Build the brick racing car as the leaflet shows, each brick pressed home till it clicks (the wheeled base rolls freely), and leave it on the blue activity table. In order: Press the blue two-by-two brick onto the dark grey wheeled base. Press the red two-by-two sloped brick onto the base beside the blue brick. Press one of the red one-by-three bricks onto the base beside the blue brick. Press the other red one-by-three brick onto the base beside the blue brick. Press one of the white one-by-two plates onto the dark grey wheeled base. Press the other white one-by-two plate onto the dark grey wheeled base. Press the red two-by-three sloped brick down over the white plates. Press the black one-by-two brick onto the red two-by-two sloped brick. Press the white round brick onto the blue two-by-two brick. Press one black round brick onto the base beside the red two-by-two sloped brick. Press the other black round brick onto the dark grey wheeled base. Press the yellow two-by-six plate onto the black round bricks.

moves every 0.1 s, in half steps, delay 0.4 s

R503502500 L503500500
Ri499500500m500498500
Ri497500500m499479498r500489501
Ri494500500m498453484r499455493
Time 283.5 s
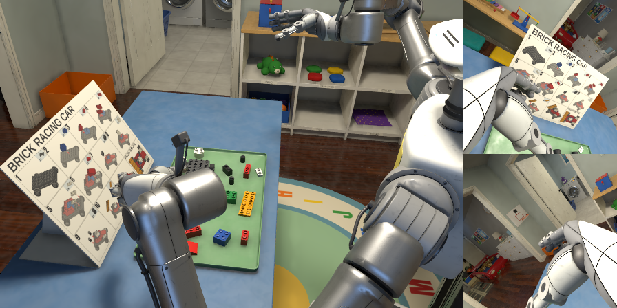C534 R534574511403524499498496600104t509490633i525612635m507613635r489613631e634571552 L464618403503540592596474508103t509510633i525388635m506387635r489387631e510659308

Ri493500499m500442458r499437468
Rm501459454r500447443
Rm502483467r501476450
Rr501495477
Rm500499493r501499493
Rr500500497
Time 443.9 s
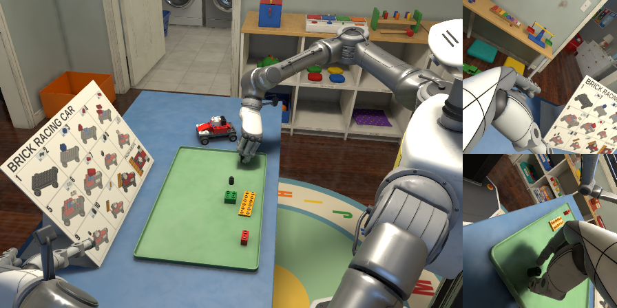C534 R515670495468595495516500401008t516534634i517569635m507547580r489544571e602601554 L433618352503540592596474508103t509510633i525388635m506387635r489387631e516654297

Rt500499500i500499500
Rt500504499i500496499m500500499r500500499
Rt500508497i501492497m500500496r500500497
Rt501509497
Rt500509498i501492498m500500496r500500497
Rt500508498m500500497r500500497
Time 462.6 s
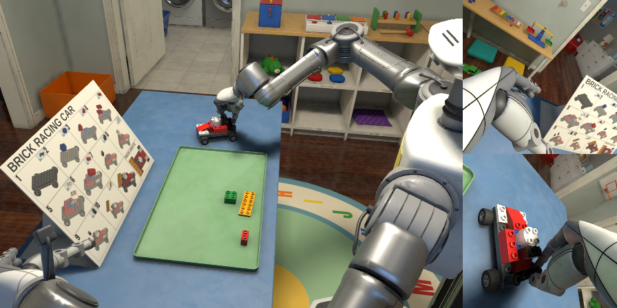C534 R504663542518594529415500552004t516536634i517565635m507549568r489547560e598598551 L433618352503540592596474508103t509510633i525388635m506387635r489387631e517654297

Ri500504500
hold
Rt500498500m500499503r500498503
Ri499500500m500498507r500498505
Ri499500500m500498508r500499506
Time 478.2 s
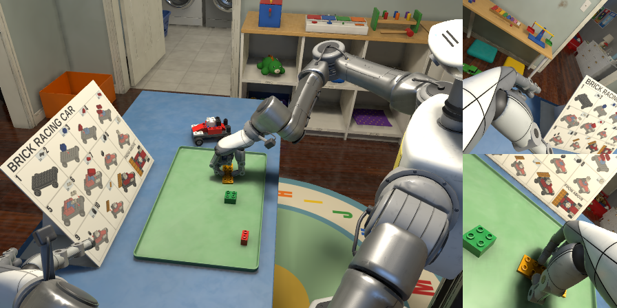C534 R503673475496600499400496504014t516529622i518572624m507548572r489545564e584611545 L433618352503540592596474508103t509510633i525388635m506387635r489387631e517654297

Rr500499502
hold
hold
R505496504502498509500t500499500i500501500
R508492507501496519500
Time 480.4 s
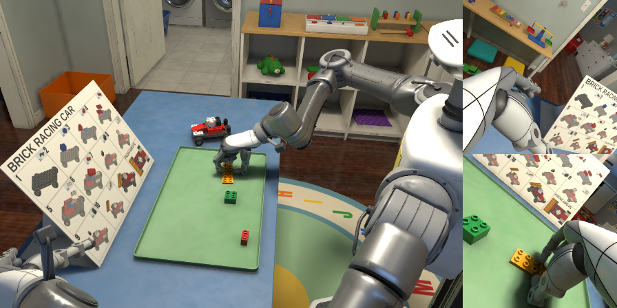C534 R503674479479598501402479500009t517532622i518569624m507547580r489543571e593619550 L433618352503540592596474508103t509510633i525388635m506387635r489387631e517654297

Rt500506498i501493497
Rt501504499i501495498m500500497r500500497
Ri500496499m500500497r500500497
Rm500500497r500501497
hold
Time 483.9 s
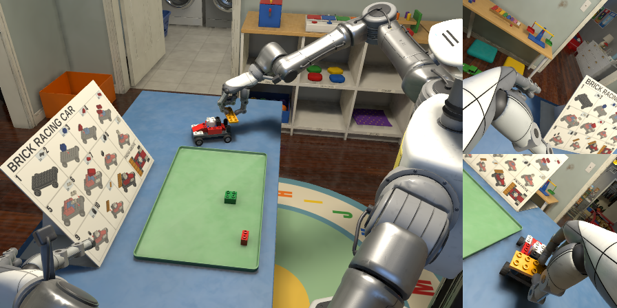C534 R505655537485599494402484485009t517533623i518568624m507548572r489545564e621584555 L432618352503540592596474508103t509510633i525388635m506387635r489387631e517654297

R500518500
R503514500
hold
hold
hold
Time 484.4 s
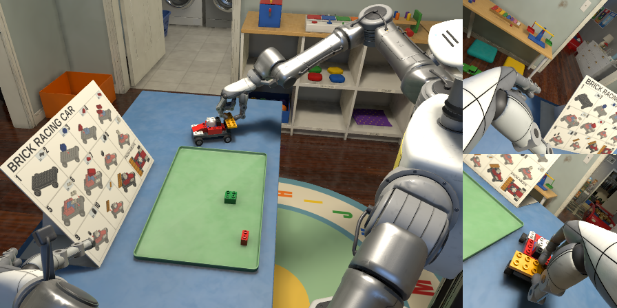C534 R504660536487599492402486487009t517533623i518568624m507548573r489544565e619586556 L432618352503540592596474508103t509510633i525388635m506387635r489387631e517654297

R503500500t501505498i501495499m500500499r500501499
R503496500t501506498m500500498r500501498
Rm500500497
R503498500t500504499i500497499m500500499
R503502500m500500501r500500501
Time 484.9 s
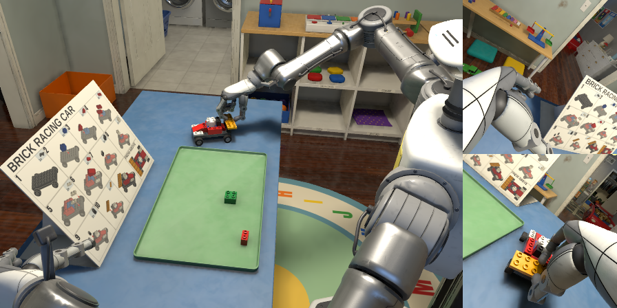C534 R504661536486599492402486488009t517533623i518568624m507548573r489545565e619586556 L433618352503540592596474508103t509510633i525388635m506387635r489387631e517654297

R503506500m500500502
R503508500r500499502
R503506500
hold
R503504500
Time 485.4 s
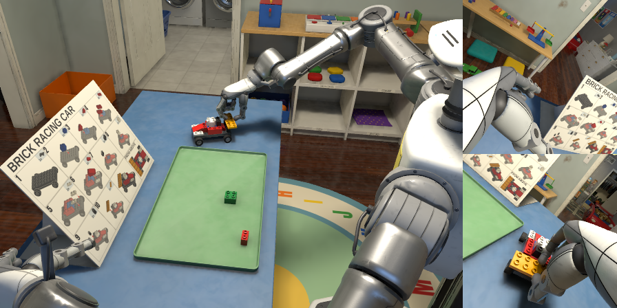C534 R505660536487599492402486487008t517533622i518568624m507548572r489545564e619586556 L433618352503540592596474508103t509510633i525388635m506387635r489387631e517654297

hold
hold
R503504500500500497500i501496499
R500506500502500496500t500505498r500500499
R500508500t500506498i501495498m500500499r500501498
R503510500t500506498i501494498m500500498
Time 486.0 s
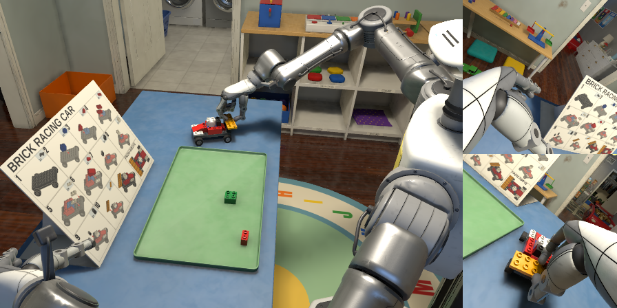C534 R505661536486599492402485487008t517533622i518568624m507548573r489544565e619587556 L433618352503540592596474508103t509510633i525388635m506387635r489387631e517654297

R504512499t500507498m500500497r500501498
R503512500t500507498r500501498
R503512500499500498500t500507498m500501498r500501498
R503510500t500507498m500501498r500501498
R503506500
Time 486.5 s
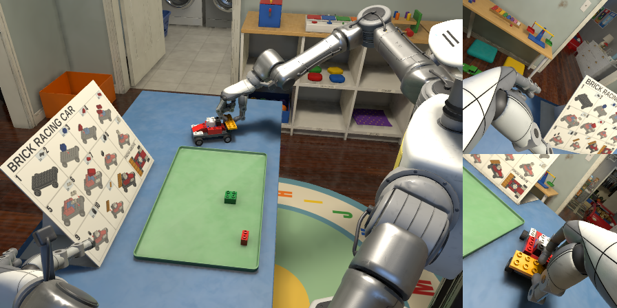C534 R505661536488599493402487487008t517533622i518568624m507548571r489545563e618587556 L433618352503540592596474508103t509510633i525388635m506387635r489387631e516654297

R503502500
hold
R502502499
Rt500506498
hold
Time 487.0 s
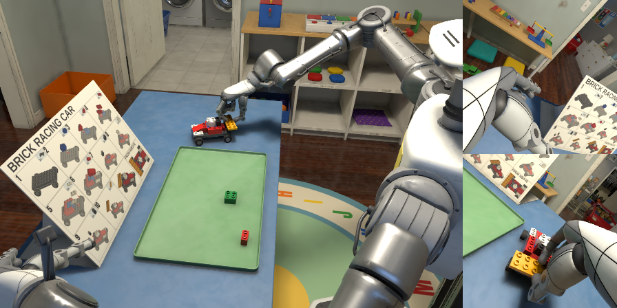C534 R505662536488599492402487488009t517533622i518568624m507549568r489547560e618586555 L433618352503540592596474508103t509510633i525388635m506387635r489387631e516654297

Rt500506498
Rt500503499i500497499m500500501r500500501
R504502499t500501500i500499500m500500501r500500501
R504500499t500499500i500501500m500500499r500500499
Rm500500499r500500499
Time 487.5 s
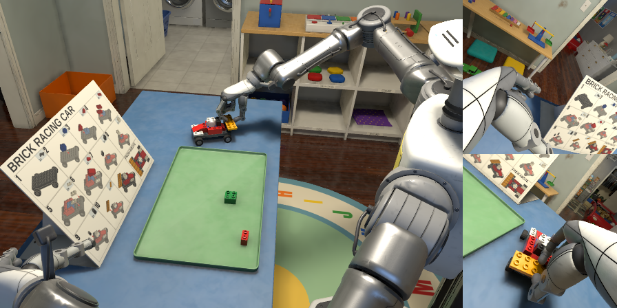C534 R504661536488599492402488488009t517533622i518568624m507549568r489547560e618586555 L433618352503540592596474508103t509510633i525388635m506387635r489387631e516654297

Rt500498500i500502500
hold
Rt500497500i500504500
R503502500t499494500i499506500m500499504r500499503
Rt499493500i499507500m500498507r500497506
Rm500498508r500497507
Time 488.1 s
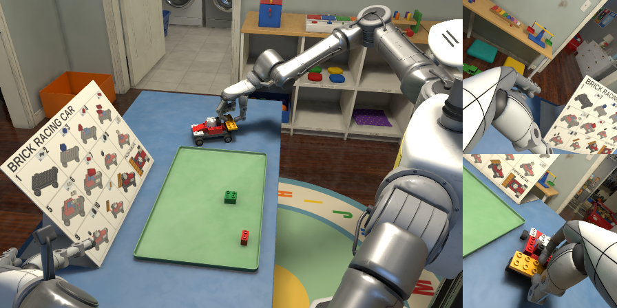C534 R505661536489599492402488488011t517532622i518570624m507549568r489547560e618586555 L433618352503540592596474508103t509510633i525388635m506387635r489387631e517654297

Rm500500507r500498507
Ri500500499m500500505r500500505
Rm500501504
R504500499r500500502
R506500501
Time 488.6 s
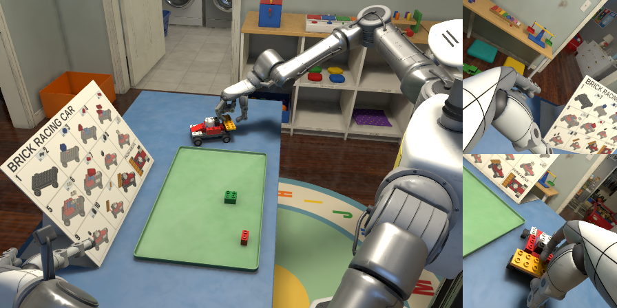C534 R505661536489599492402488488021t515525622i517578624m507546576r489543568e618586555 L433618352503540592596474508103t509510633i525388635m506387635r489387631e517654297

R506498501
R506496501
R504484499
R506466498503500500500
R508442494513500498500e507458490
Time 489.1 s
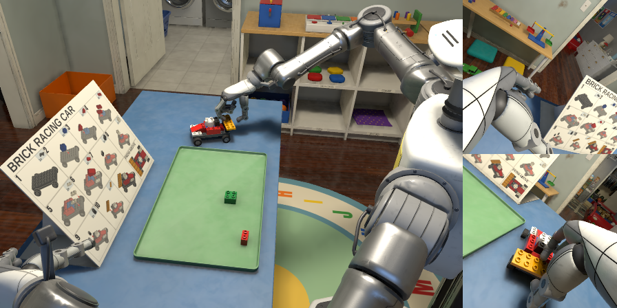C534 R505661536489599492402488488022t515524622i517577623m507547580r489543571e619586555 L433618352503540592596474508103t509510633i525388635m506387635r489387631e517654297

R512424489526502495500e505444484
R515414484537502493500
R518416484541502492500
R516432488537502493500
R513452491528502494500
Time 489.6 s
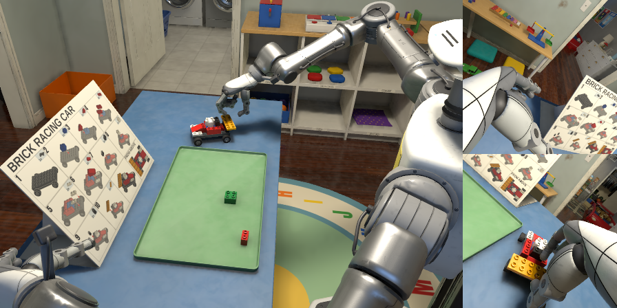C534 R507649536490599502401490487022t515524622i517577623m507547580r489543571e621578554 L433618352503540592596474508103t509510633i525388635m506387635r489387631e517654297

R508476494515502497500
R503492498506500498500
hold
hold
hold
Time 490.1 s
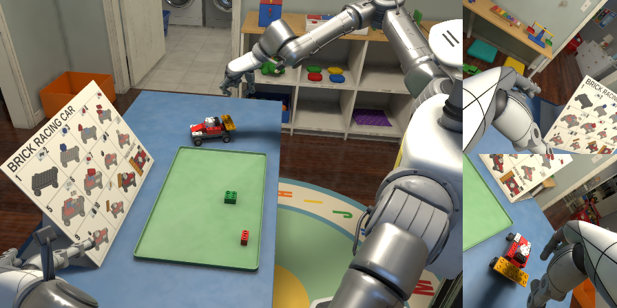C534 R510633534495596529401499488022t515524622i517577623m507547580r489543571e621569550 L433618352503540592596474508103t509510633i525388635m506387635r489387631e516654297

hold
hold
hold
hold
hold
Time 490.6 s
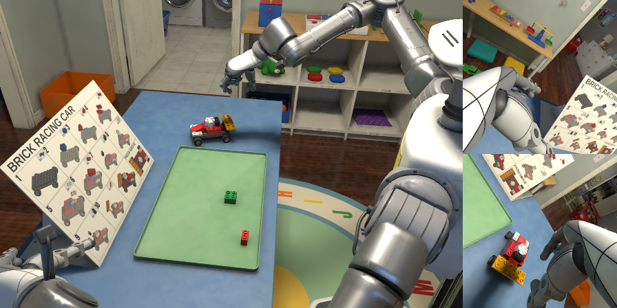C534 R510633533496595529401500487022t515524622i517577623m507547580r489543571e620568550 L433618352503540592596474508103t509510633i525388635m506387635r489387631e517654297

hold
hold
hold
hold
hold
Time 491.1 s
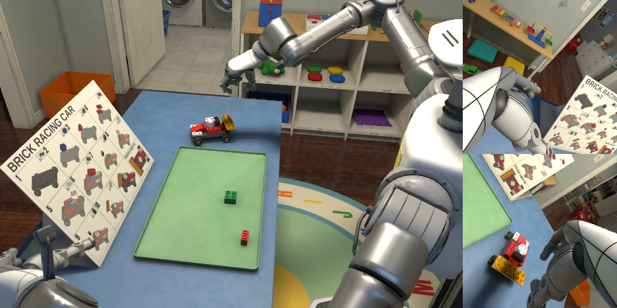C534 R510633533496596529401500487022t515524622i517577623m507547580r489543571e620568550 L433618352503540592596474508103t509510633i525388635m506387635r489387631e517654297

done
